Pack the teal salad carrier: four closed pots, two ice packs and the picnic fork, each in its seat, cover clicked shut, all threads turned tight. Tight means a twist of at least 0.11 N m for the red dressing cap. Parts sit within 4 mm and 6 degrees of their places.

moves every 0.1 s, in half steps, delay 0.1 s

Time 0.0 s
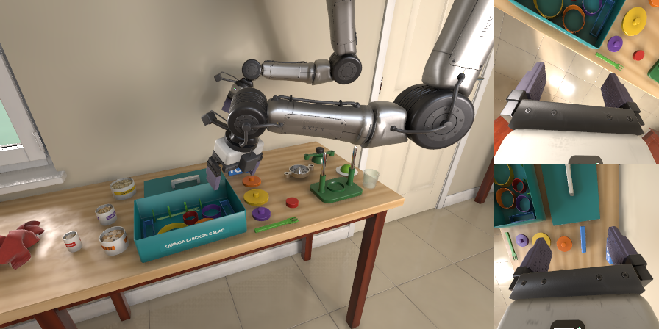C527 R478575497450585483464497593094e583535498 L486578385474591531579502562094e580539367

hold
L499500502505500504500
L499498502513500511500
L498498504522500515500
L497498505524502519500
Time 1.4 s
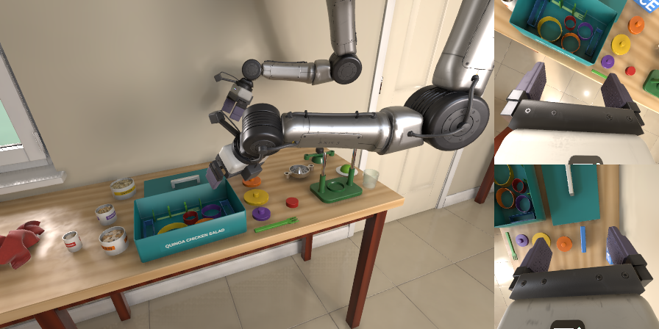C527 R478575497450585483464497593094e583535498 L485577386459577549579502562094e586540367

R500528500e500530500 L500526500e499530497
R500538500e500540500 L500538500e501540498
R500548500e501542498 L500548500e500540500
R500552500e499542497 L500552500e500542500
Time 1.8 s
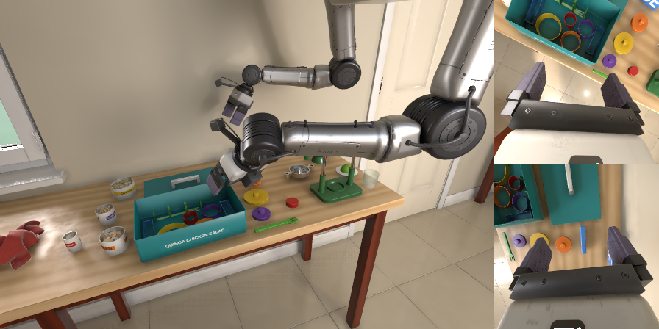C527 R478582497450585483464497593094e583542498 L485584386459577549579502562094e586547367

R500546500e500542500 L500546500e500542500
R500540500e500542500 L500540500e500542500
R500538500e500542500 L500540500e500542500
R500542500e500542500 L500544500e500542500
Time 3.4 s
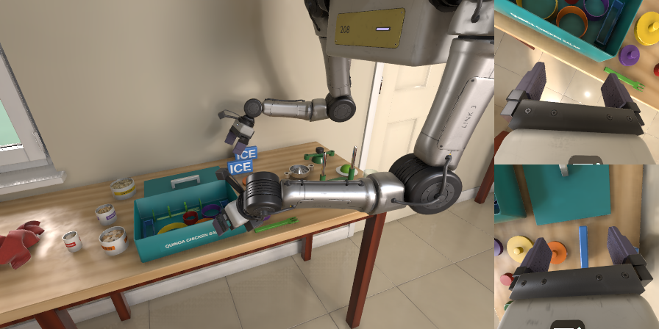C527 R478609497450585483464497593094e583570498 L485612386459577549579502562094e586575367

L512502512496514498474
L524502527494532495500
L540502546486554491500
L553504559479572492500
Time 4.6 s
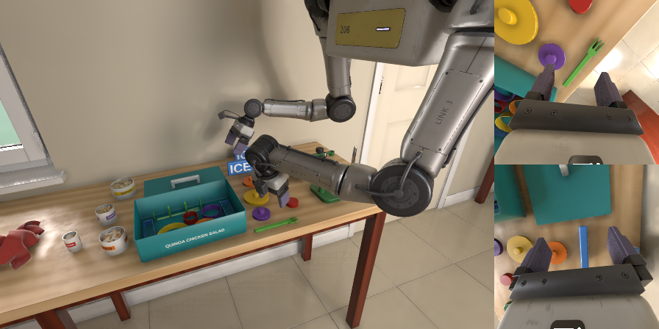C527 R478610497450585483464497593094e583570498 L518620422518597514560500420068e570572362

L551540565492584521500e482496523
L544534559497574521500
L535528551498562517500
L529522541500550513500
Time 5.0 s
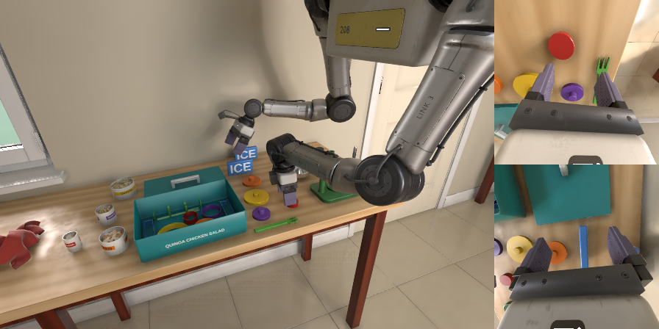C527 R478610497450585483464497593094e583570498 L528629436507600500503500400068e567571367

L519516529502536510500
L513512520504524506500
L506506510503512504500
hold
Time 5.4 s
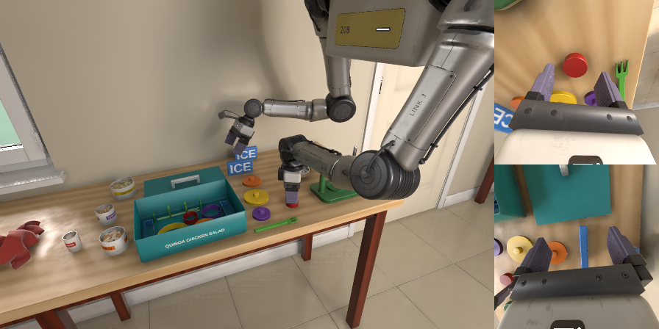C527 R478610497450585483464497593094e583570498 L532632442500600500478500403068e567571369

hold
L500500500
L500502500
L500518500
L498536499
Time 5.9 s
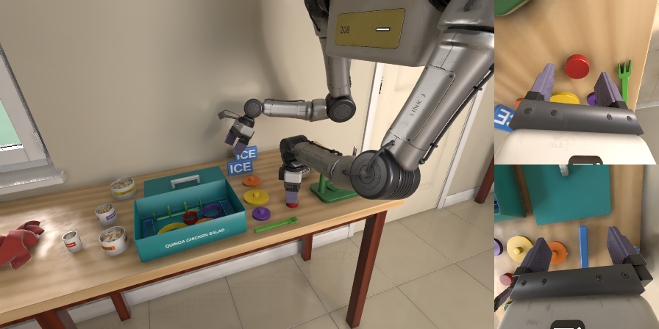C527 R478610497450585483464497593094e583570498 L532633442500600501478501403068e567571369

L498540499498500499500
L500532500
L500516500
L500506500
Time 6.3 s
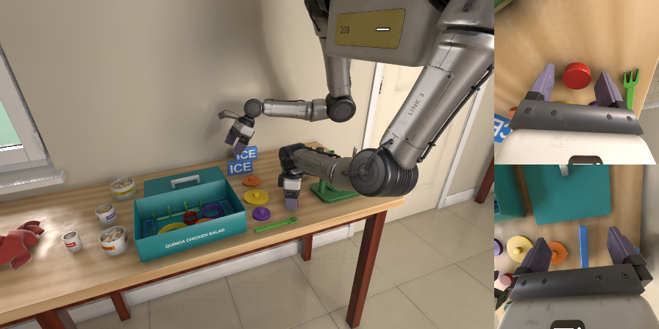C527 R478610497450585483464497593094e583570498 L532640442500600500478500403068e567571372

hold
L500500500500498500468
hold
L500500500500500500500
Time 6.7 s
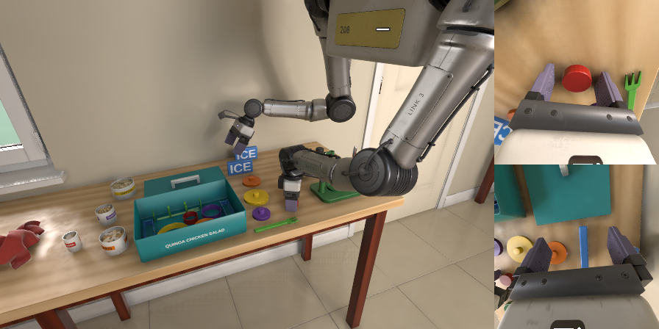C527 R478610497450585483464497593094e583570498 L532641442500600500478500402068e567571372

hold
hold
hold
hold
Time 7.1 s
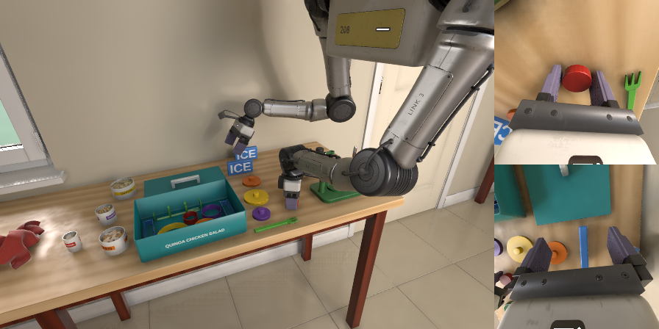C527 R478610497450585483464497593094e583570498 L532641442500600500478500402044e567571372

hold
hold
L500500500500500500491
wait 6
L500480500
L500458500e493498483
L500434500e488496479
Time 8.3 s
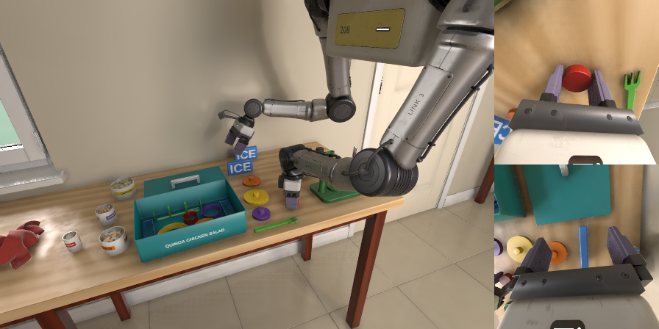C527 R478610497450585483464497593094e583570498 L532638442500600500478500402043e567571370

L500418500
L500410500
L500410500
L498422499
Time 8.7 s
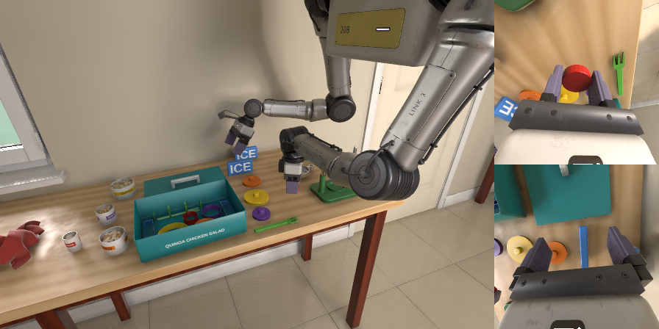C527 R478610497450585483464497593094e583570498 L532620442500600500478500402043e565570367

L498436499
L500452500
L500468500
L500484500e490496497
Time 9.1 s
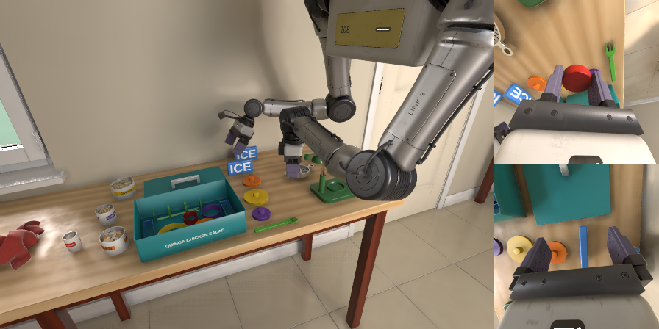C527 R478610497450585483464497593094e583570498 L532607442500600500478500402043e563569367

hold
hold
hold
hold
B506500494
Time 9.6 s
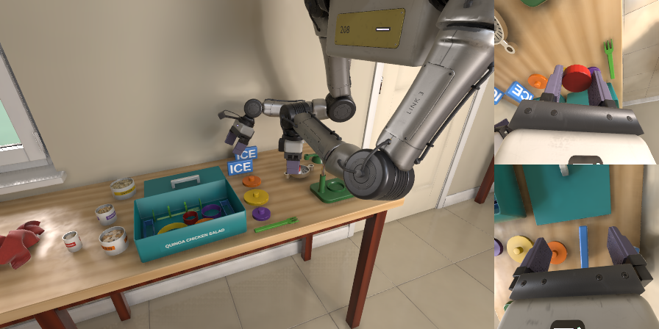C527 R478610497450585483464497593094e583570498 L532606441500600500478500402043e562569366

B515500483
B526500470
B537501458
B547502449
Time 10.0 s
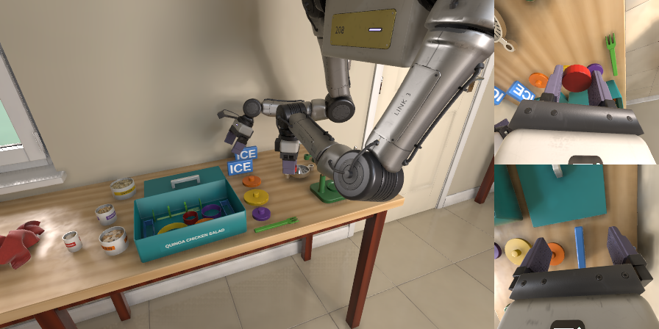C527 R476610501449585486470497595094e579570494 L526606442500600500472500404043e548569365

B555504441
B560507434
B563511430
B564514429
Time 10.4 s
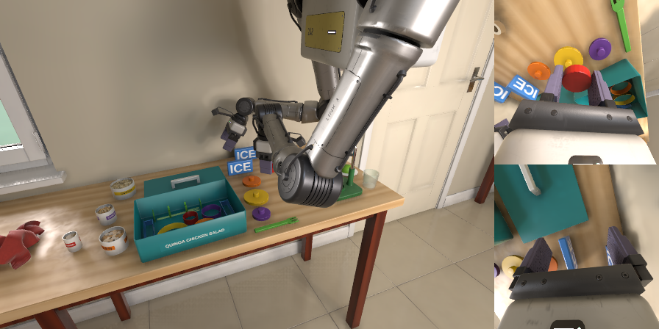C527 R468609512447585498491497600094e569570484 L504606444500600500452500412043e513569363

B563517429
B559520432
B553522436
B546522443
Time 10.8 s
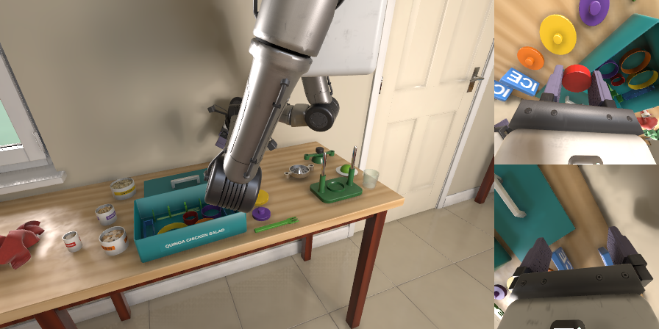C527 R464609518447585507509497600094e557570470 L487606444500600500437500422043e477569363

B538520452
B529516463
B520512474
B510507486
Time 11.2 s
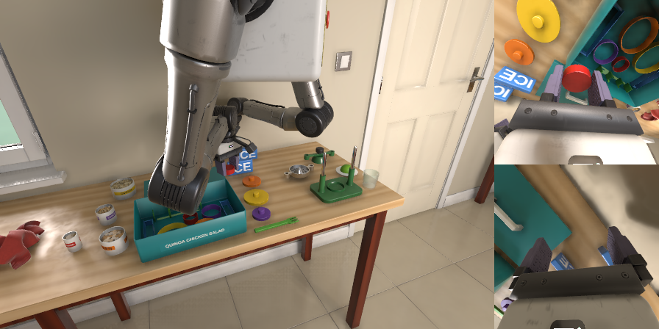C527 R463610519449585514522497597094e550570461 L476606443500600500427500432043e458569364

hold
hold
hold
hold
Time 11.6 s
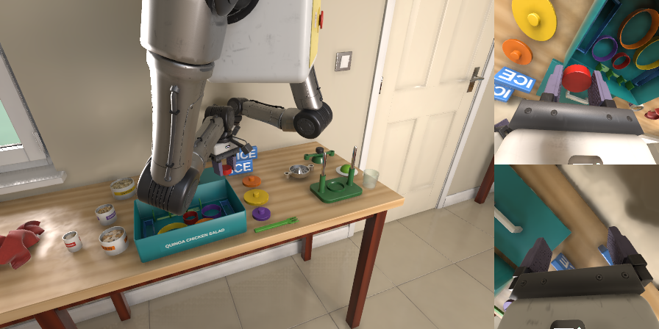C527 R464610520449585515524497597094e550570460 L476606443500600500426500433043e457569364

hold
hold
hold
L479500492500488500500
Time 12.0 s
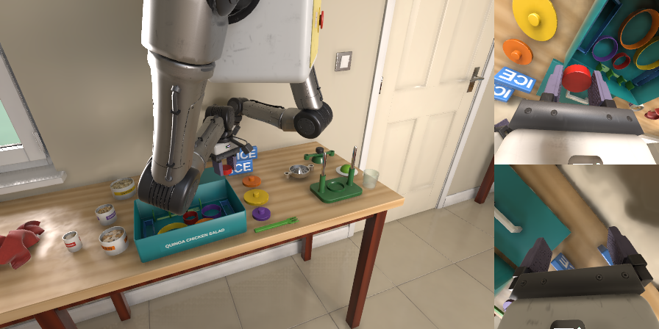C527 R463610520449585515524497597094e550570460 L476606443500600500426500433043e457569364

L456500481500474500500
L428504469500458500500
L407506462500446500500
L395510455500438500500
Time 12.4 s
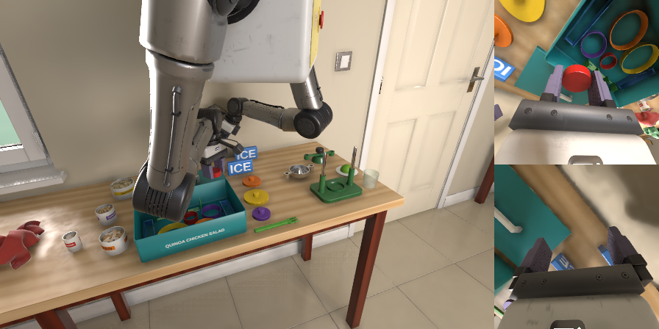C527 R463610520449585515524497597094e550570460 L461606437501600500449500414043e456570356

L389512455499434502500
L387516454499434502500e486498460
L389516455500434500500e485496466
L387516454500434500500e489496472
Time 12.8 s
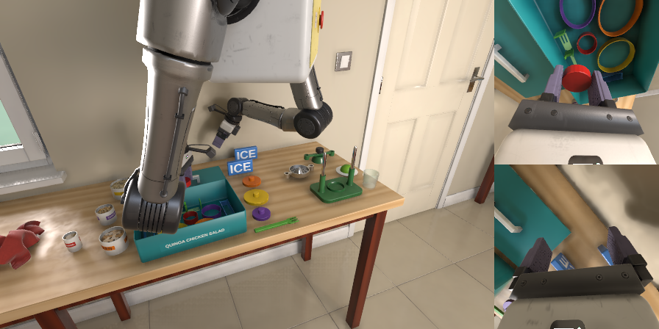C527 R463610520449585515524497597094e550570460 L437609427501600500496500400043e453570348

L390518453499434502500e490496480
L389518455499434502500
L389516455499434502500
L389516455500434500500
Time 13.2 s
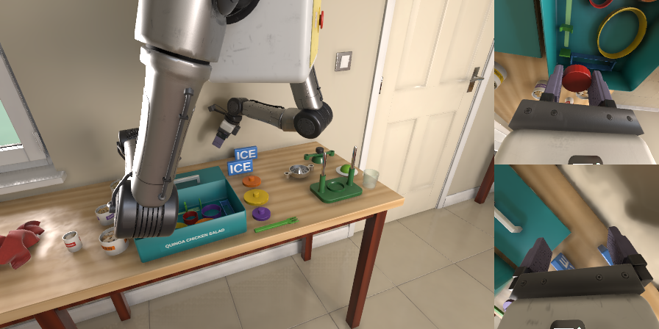C527 R463610520449585515524497597094e550570460 L410614416501600500551499414043e451569345

L389516455500434500500
L388516456499434502500
L388516456499436502500e461482516
L396514458501440503500e458478517
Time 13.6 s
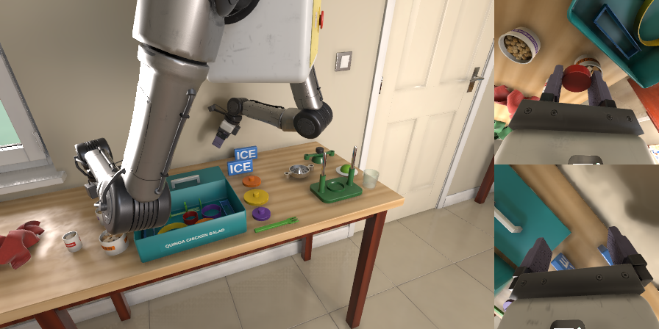C527 R463610520449585515524497597094e550570460 L388617407501600500583499444043e444566348

L403512462499444502500e458476522
L419512469500452500500
L434510476500460500500
L452506481499472502500
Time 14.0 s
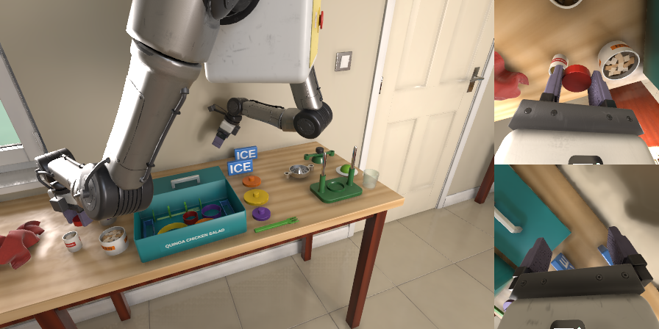C527 R463610520449585515524497597094e550570460 L369620399501600500598499481043e436561353

L467504486499482502500
L485502495499490502500
hold
hold
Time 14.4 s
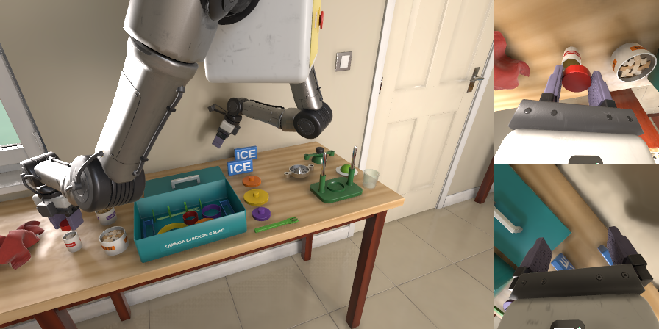C527 R463610520449585515524497597094e550570460 L366620398500600500599500487043e433559354

hold
L493510496
L486522493
L487524494
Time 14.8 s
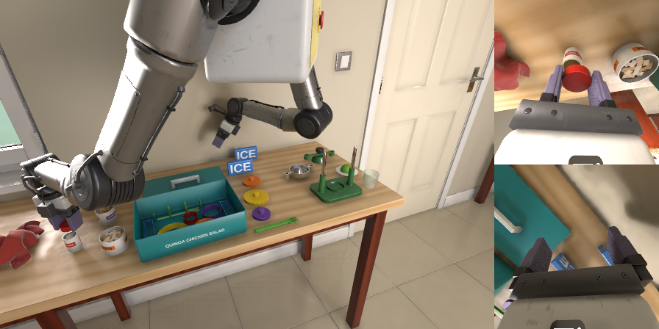C527 R463610520449585515524497597094e550570460 L364622397500600500599500487043e432558355

L493522496
L496522498
L498522499
L500520500
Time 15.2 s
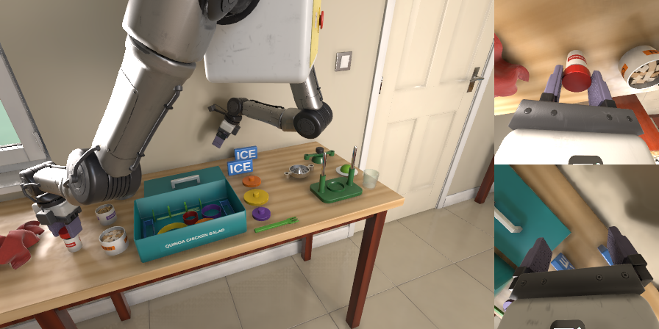C527 R463610520449585515524497597094e550570460 L363627396500600500599500487043e431557357

L500518500502506501500
L500512500502532501500
L501508498500562500500
L503510499500588500500
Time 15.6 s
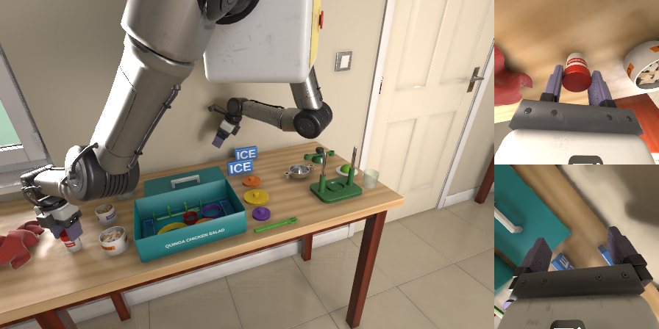C527 R463610520449585515524497597094e550570460 L363629397500600500593500464043e429556357

L503510499500602500500
L503510499500608500500
L503510499500610500500
L503510499500610500500e484488488
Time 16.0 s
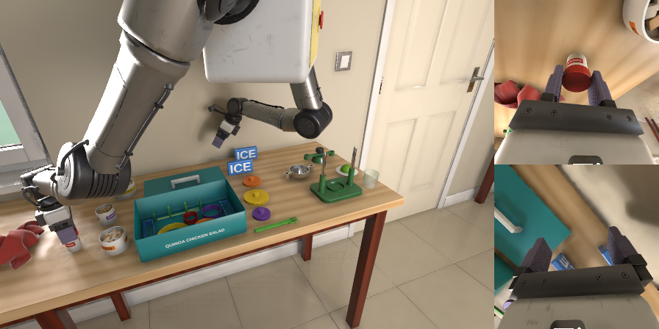C527 R463610519449585515524497597094e550570460 L363629397500600500541500409043e427554355

L503510499500610500500e484488488
L503510499500610500500e486490491
L504510497500610500500e488490492
L504510497500610500500
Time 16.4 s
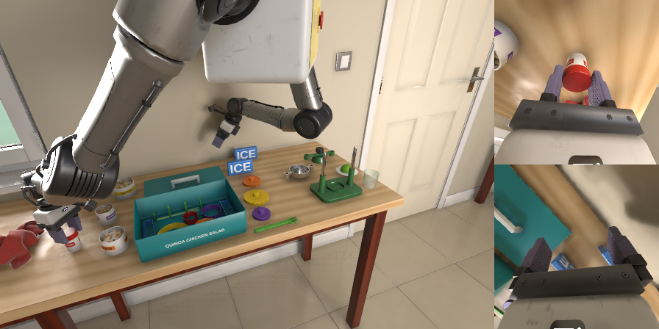C527 R463610520449585515524497597094e550570460 L363629397500600500461500408043e423551352

L504510497500610500500
L504510497500610500500
L504510497500610500500
L504510497500610500500
